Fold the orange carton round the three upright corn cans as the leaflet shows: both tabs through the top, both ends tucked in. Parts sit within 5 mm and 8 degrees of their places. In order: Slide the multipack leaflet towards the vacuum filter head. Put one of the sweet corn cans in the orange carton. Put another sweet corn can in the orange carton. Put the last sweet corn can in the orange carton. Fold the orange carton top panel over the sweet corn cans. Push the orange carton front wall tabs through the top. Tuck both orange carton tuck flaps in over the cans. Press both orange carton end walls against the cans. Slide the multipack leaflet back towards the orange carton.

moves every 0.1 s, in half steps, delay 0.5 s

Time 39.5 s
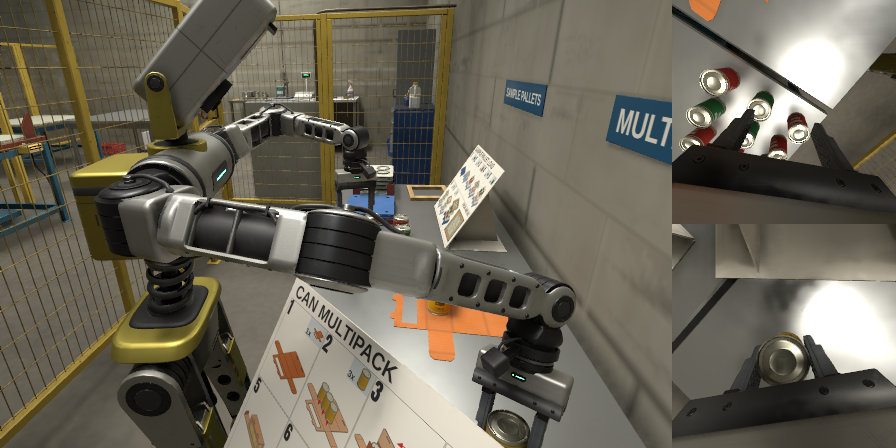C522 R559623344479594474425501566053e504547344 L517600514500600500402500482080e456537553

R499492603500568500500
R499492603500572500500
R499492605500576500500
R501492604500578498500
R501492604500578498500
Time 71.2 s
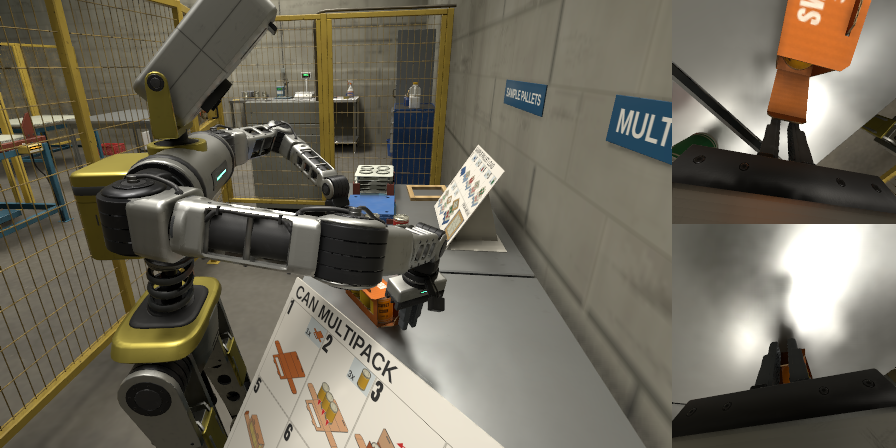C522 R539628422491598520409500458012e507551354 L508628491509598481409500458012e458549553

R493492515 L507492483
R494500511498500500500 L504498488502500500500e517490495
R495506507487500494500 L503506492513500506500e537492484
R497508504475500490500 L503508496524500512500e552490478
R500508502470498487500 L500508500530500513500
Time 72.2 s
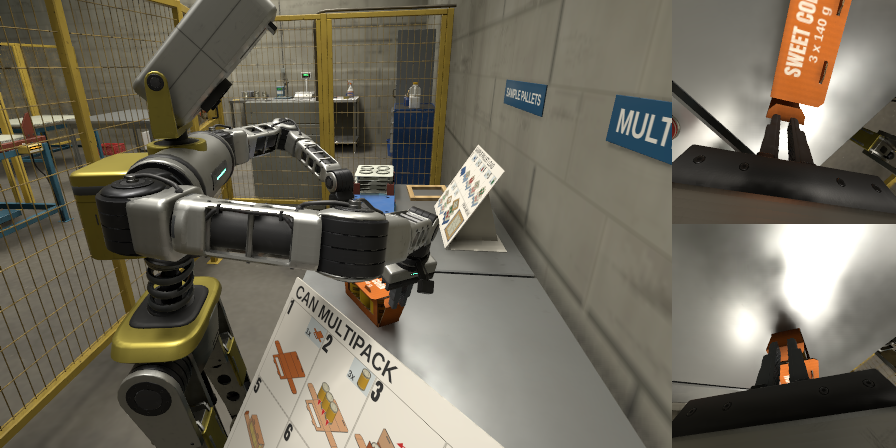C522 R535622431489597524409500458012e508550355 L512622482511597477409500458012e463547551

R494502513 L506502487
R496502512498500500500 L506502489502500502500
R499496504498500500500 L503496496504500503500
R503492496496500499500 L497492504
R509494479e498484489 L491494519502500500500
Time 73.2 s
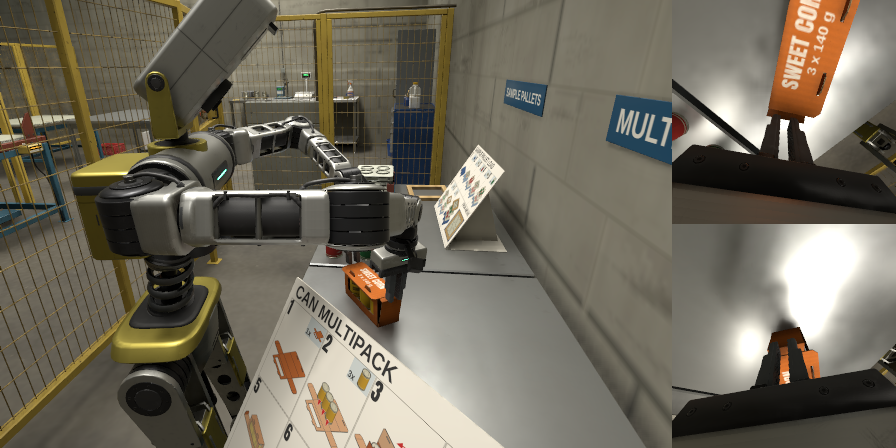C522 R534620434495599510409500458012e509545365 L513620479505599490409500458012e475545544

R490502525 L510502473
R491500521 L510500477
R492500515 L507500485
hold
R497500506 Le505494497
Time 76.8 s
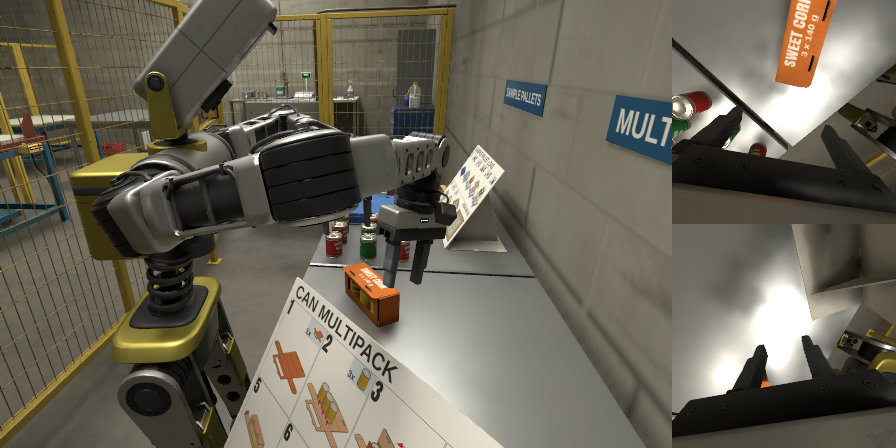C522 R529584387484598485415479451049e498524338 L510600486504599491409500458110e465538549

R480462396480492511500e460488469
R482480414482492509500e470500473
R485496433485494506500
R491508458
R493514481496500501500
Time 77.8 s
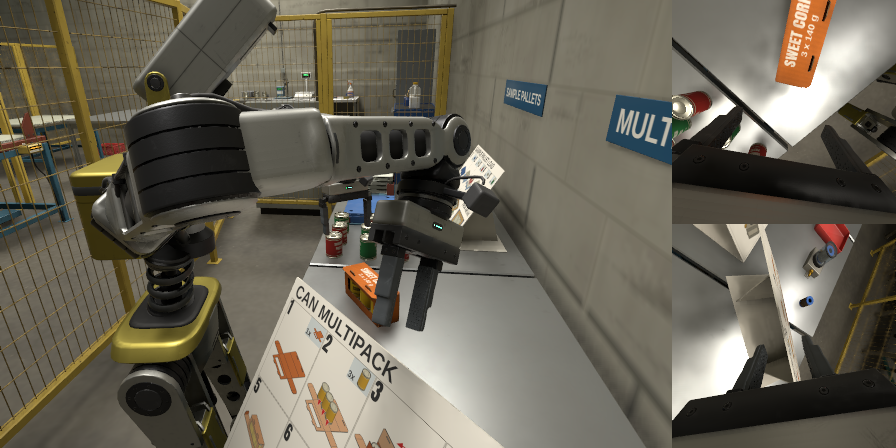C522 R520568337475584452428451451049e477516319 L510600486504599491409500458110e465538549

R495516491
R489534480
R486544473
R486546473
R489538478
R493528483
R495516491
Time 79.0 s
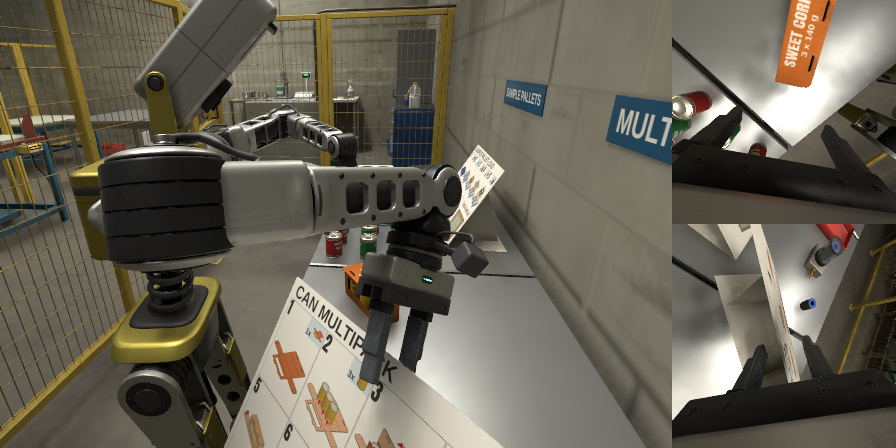C522 R516581329474584452428450452049e473523313 L510600486504599491409500458110e465538549

R500500500500500500487
hold
hold
R501486508
R501476520500502500500
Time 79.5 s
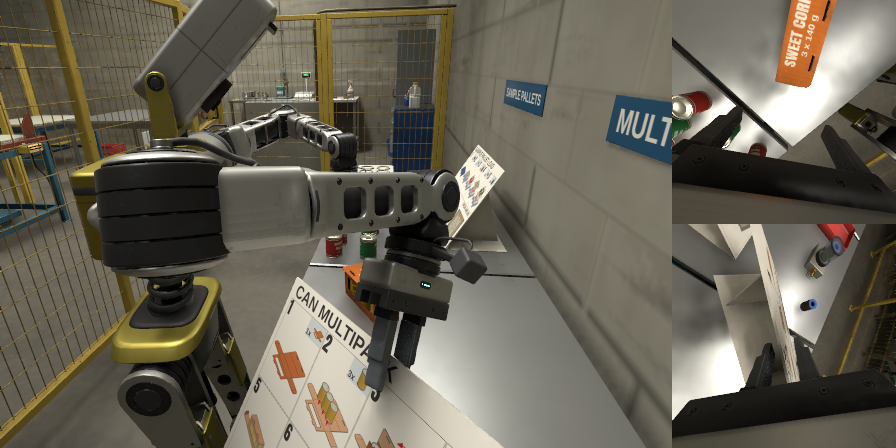C522 R516581329474584451428450451013e473524312 L510600486504599491409500458110e465538549

R499478546500514500500e524476526
R497488568500528502500
R497496579498536502500
R497500581498540502500
R497500583500542500500
R497498583500544500500e536488542
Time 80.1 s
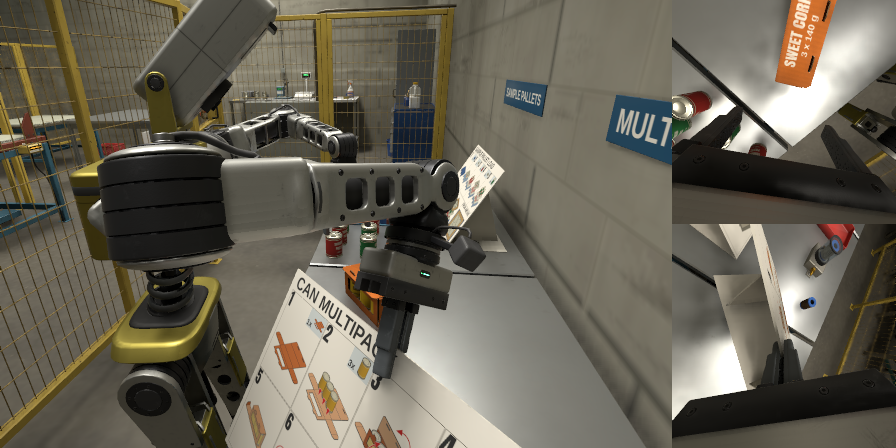C522 R516578332474584452427451453003e474522313 L510600486504599491409500458110e465538549

R497498583498544500500e532488542
R497500581498542500500e530494539
R499504571500538502500e523498532
R499506557502532502500
R499514534500518500500
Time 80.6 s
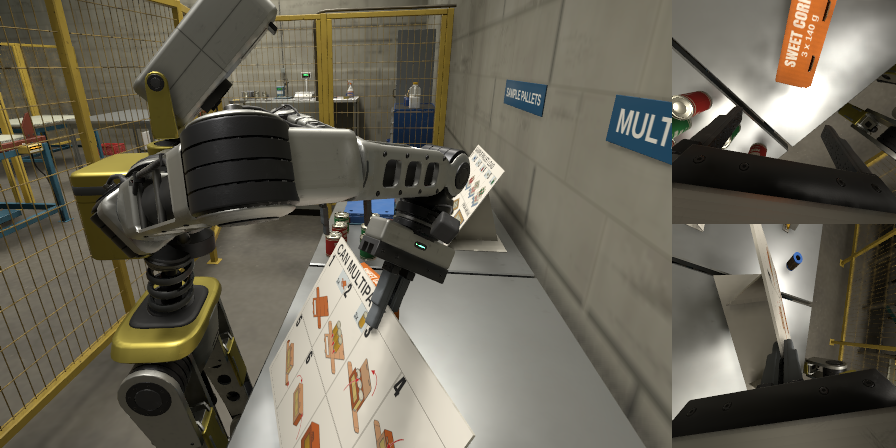C522 R515578353458584465415450482003e484519324 L510600486504599491409500458110e465538549

R500520514500506500540
R500514502500500500540
R500504498500500500540
R500500500500500500514
R500500500
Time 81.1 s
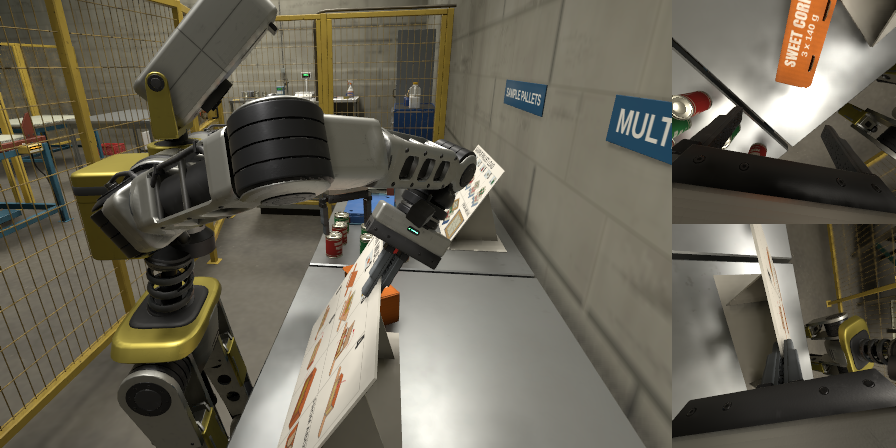C522 R514579372448584482414450513003e491517333 L510600486504599491409500458110e465538549

hold
hold
hold
R513480504
R523456508
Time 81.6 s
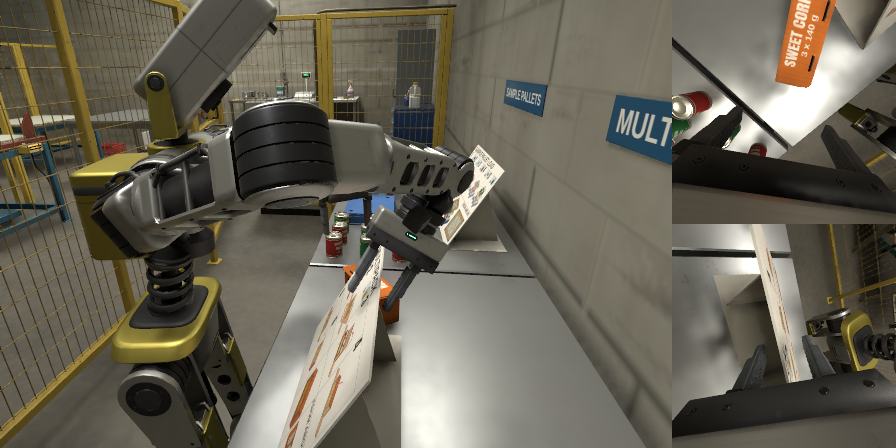C522 R514581373449584482414450514050e492518334 L510600486504599491409500458110e465538549

R518438515499500494500
R499434520497500483500
R469446517494500473500
R445464513494500463500e443452466
R442478511495500459500
R452486508494500463500
R467490505495500471500
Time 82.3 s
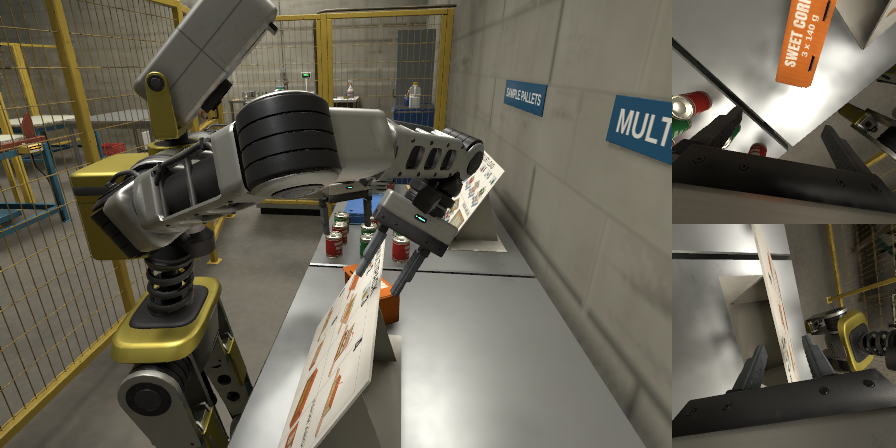C522 R518573374450585482414452514050e492515336 L510600486504599491409500458110e465538549

R479494503497500481500
R489498502
hold
hold
R500500500
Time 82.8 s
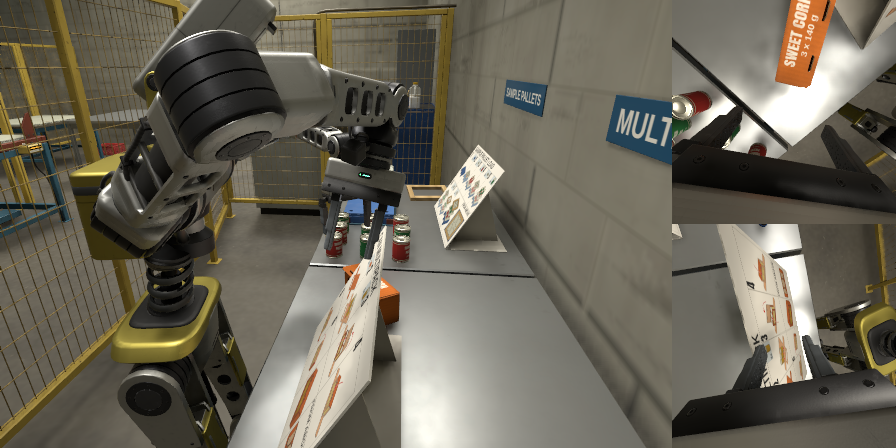C522 R506564378479595477403483515050e480505329 L510600486504599491409500458110e465538549

hold
hold
hold
hold
hold
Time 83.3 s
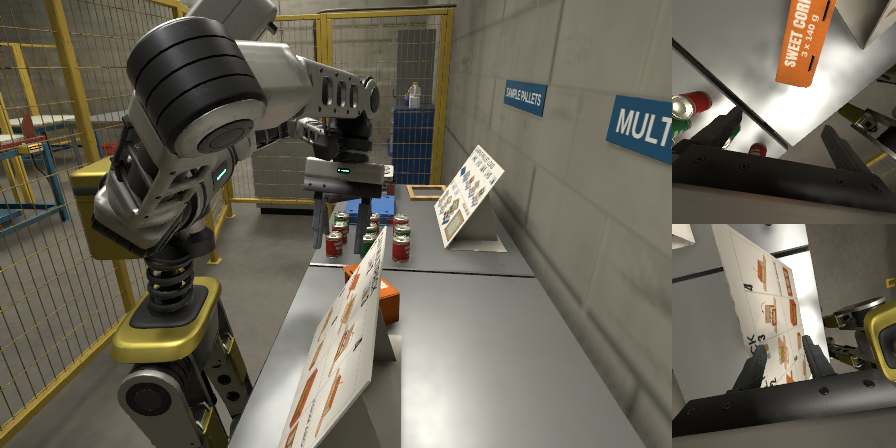C522 R503563378487596476402491516050e477503328 L510600486504599491409500458110e465538549

hold
hold
hold
hold
hold
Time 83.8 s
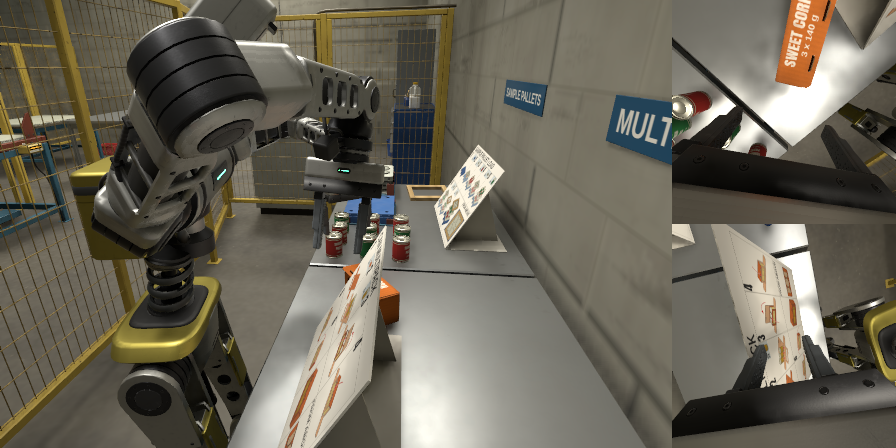C522 R503563378487596476402491516050e477503328 L510600486504599491409500458110e465538549

hold
hold
hold
hold
hold
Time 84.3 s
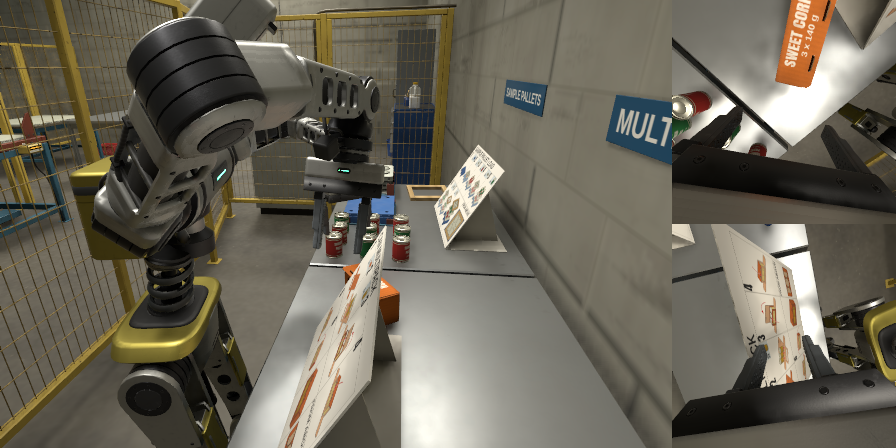C522 R503563378487596476402491516050e477503328 L510600486504599491409500458110e465538549

done
